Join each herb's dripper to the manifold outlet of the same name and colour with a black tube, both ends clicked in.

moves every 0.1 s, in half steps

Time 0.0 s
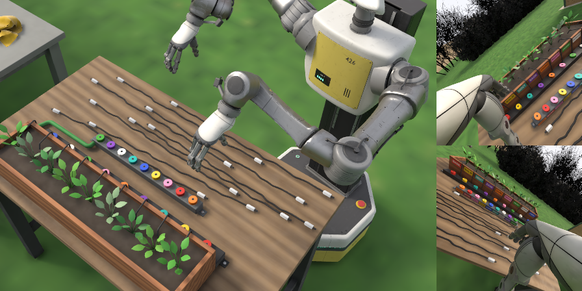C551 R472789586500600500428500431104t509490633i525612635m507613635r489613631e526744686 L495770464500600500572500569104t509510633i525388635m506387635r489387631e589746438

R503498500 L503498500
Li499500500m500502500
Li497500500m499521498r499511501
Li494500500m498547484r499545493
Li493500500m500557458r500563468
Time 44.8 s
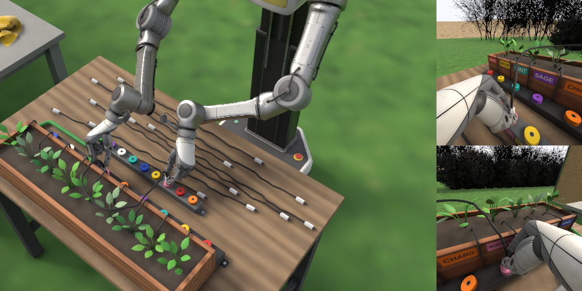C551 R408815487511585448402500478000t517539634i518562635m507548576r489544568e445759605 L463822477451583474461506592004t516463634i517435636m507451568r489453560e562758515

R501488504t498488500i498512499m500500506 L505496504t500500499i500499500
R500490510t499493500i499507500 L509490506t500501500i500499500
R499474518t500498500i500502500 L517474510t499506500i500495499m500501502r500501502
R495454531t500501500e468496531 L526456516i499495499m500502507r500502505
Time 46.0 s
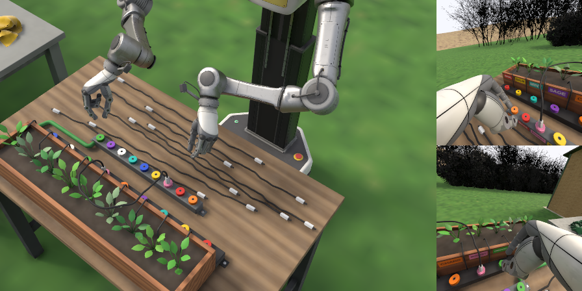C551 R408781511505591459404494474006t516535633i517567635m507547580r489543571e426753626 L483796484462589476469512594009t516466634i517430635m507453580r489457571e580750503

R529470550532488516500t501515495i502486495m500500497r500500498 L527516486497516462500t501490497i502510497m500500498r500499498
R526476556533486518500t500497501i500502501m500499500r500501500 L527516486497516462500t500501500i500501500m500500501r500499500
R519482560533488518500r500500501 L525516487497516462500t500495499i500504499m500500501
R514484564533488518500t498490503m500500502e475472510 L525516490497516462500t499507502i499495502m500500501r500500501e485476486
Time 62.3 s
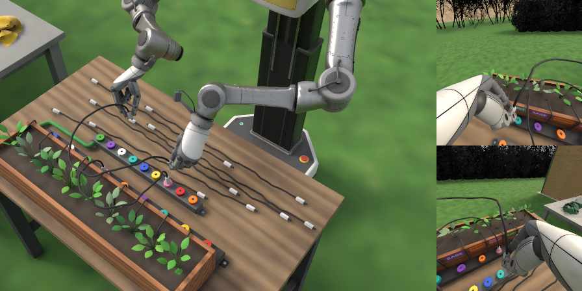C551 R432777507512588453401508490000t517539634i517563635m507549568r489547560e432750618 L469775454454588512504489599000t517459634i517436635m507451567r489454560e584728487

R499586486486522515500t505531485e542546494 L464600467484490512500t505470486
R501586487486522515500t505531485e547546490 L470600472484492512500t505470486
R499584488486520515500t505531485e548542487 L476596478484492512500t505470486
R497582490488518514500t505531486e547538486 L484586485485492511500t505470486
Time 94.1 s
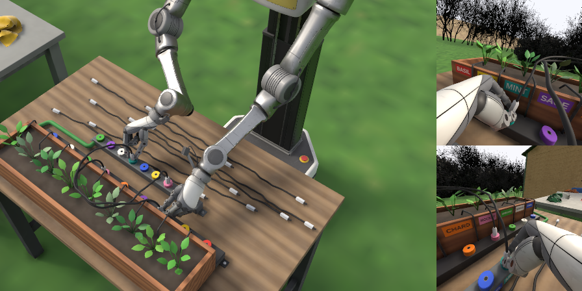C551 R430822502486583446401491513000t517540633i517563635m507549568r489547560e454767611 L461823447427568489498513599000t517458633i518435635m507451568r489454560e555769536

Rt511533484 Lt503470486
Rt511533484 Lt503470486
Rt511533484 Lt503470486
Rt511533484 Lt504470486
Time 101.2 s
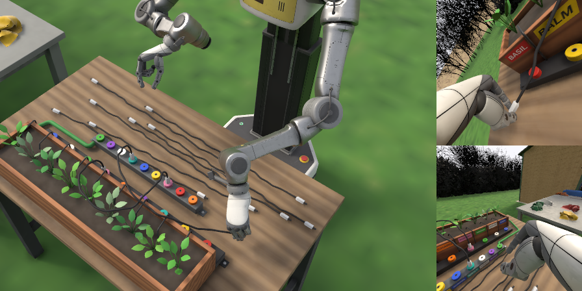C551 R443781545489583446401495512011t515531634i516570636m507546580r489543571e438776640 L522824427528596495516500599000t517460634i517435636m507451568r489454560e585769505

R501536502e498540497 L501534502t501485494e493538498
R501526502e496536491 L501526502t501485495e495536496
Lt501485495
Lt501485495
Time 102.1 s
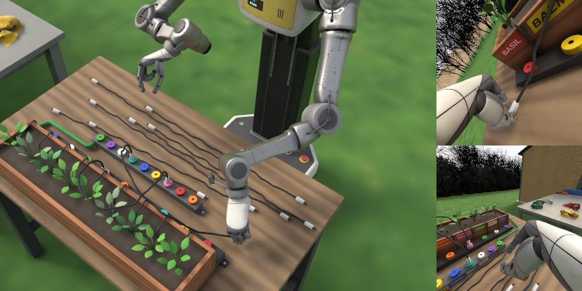C551 R443785545489583446401495512011t515531634i516570636m507546580r489543571e437782639 L522828427529596495516500599000t517460634i517435636m507451568r489454560e585776505

L501512502t501485494
L501520502t501485494
L501524502t500485495i503516494
L501520502t500485495
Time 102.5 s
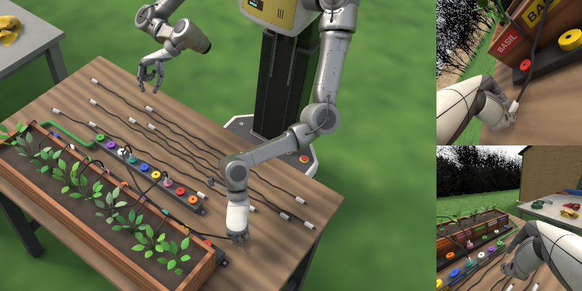C551 R443785545489583446401495512011t515531634i516570636m507546580r489543571e437782639 L522832427529596495516500599000t517460633i517435636m507451568r489454560e584777506

L501514502t500490497i502510497
Lt500497499i500502500
Lt500500499i499499500
Li499499500
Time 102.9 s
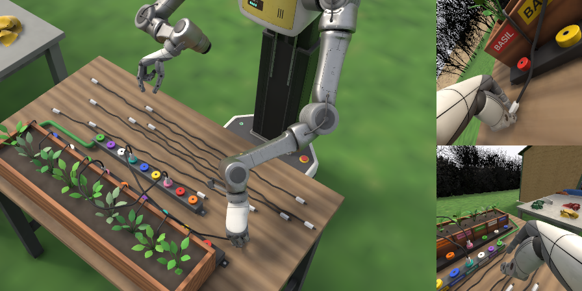C551 R443785545489583446401495512011t515531634i516570636m507546580r489543571e437782639 L522834427528596495516500599002t517462634i517435636m507451568r489454560e584777506

Lt500500499i500498500
hold
Lt499502500i499494500
Lt499506500i499492500m500502503r500502504
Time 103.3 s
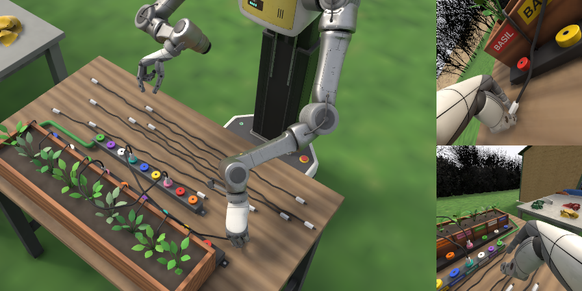C551 R443785545489583446401495512011t515531634i516570636m507546580r489543571e437782639 L522834427528596495516500599004t516463633i517434635m507451568r489454560e584777506

Lt499506501i499492500m500501504r500503507
Li499493501m499501508r500502507
Lm499500505r500501506
Lr500500504
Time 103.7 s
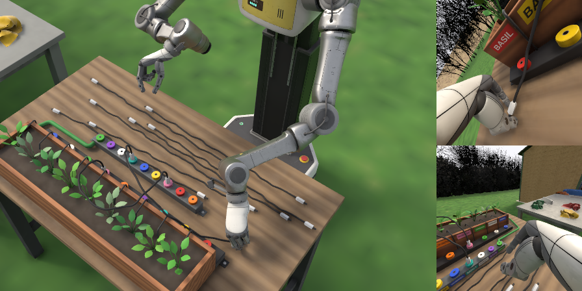C551 R443785545489583446401495512011t515531634i516570636m507546580r489543571e437782639 L522834427528596495516500599013t515469634i516427636m507453575r489457569e584777506

Lt500501500i500499500m500500502
hold
Lm500500505r500500501
L501500502500500497500t500492498i501508498m500499503r500500499
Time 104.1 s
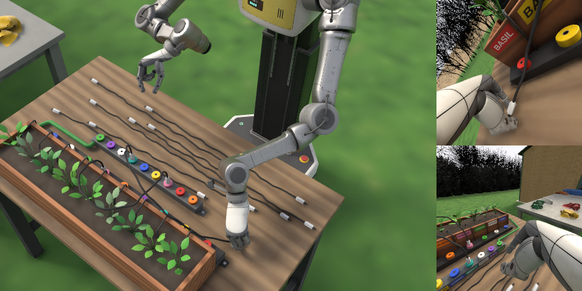C551 R443785545489583446401495512011t515531634i516570636m507546580r489543571e437782639 L522834427528596495516500599013t515469634i516426635m507454577r489457571e584777506

L498498501499500491500t502480494i503520494m500499499r500500497
L494496502497500482500t503470489i505530489m500500496
L491496501497500475500t502474489i504525489r500500497
L488498504495500469500t501482493i503516494m500500497r500500497
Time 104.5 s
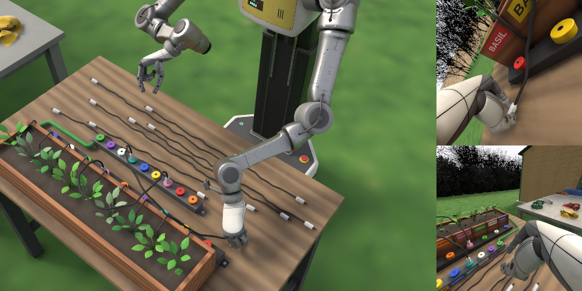C551 R443785545489583446401495512011t515531634i516570636m507546580r489543571e437782639 L521834427539592494516500599000t517461632i521437633m507453575r489457568e578776506

L487498502495500466500t500491497i498508498m500500497r500500497
L487502502495498466500t501491497i494506498m500500497r500500497
L491500501495498469500t501496499i498502499m500500497r500499497
L492500503495500476500t500498499i499501499m500500497r500499497
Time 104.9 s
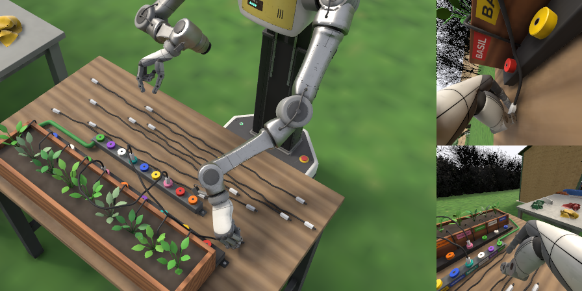C551 R443786545489583446401495512011t515531634i516570636m507546580r489543571e437782639 L520834426560580492514500599001t517461633i518435634m507453572r489456564e562771509

L495498504497500482500t500501500i499498500m500500497
L497496502497500490500t500502501i499498501m500499499r500499499
Lt501500501i500500501m500499501r500499501
Li500502500m500499502
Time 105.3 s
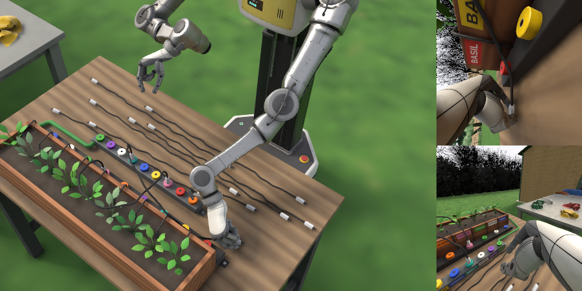C551 R443785545489583446401495512011t515531634i516570636m507546580r489543571e437782639 L518834426566574490514500599004t516463633i517432635m507452570r489455562e553768511

Lt499505501i500499501m500500507r500500508
Lr500501506
Lm500500504r500501506
Lm500500502r500501503
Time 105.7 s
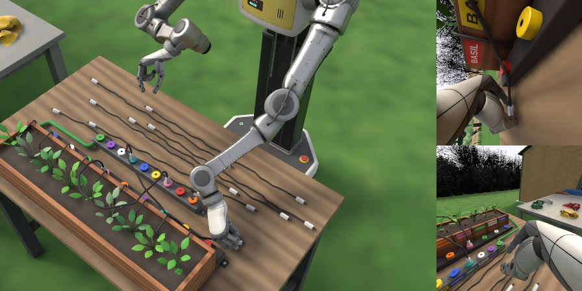C551 R443785545489583446401495512011t515531634i516570636m507546580r489543571e437782639 L519834426566574490515500599009t516467634i517431636m507453576r489456569e553768511

Lm500500502
Lm499500502
Lm499500502
Lm500500502
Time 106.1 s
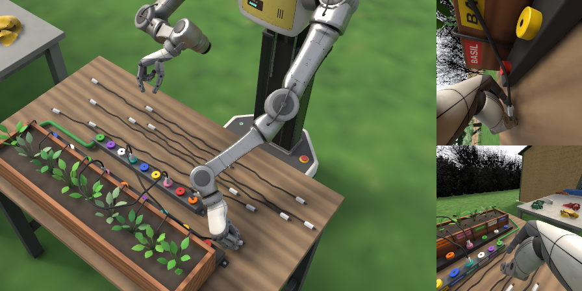C551 R443786545489583446401495512011t515531634i516570636m507546580r489543571e437782639 L519834426566574490515500599010t516468634i517431636m507453578r489456571e554768511

Lm500500502
hold
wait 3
L502496503
L500496503t500498500i500503500
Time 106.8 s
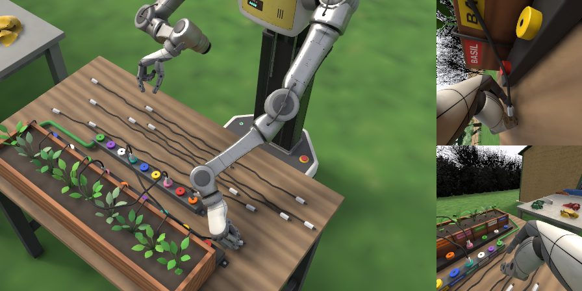C551 R443786545489583446401495512011t515531634i516570636m507546580r489543571e437782639 L519834426566574490515500599010t516468634i517431636m507453580r489456571e553768511

Lt501495500i500506500
Lt501495500i500506500
Lt501495500i501506500
Lt500499499i500503499
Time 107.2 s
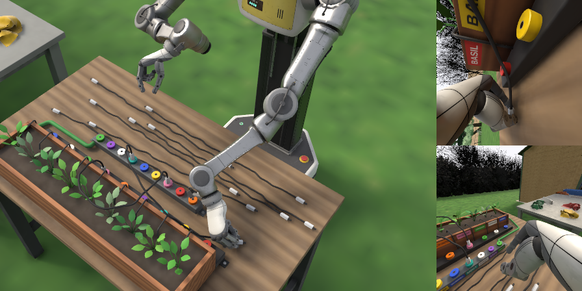C551 R443786545489583446401495512011t515531634i516570636m507546580r489543571e437782639 L518834426566574490515500599004t516464635i517436636m507453580r489456571e553768512

Lt501489496i502512495m500500498r500500499
Lt502478492i504522491m500500496r500500497
Lt503471488i505526488
L502494503t503472488m500500497r500500497
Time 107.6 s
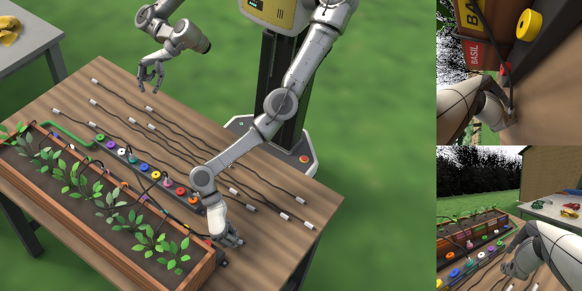C551 R443786545489583446401495512011t515531634i516570636m507546580r489543571e437782639 L518834426566574490515500599001t516463634i518439635m507453577r489456569e553768512

L504484505t503472488m500500497r500500497
L505470506t503473489m500500497r500500497
L508456507t503473489i505526488m500500497r500500497
L506446505t503473489m500500497r500499497
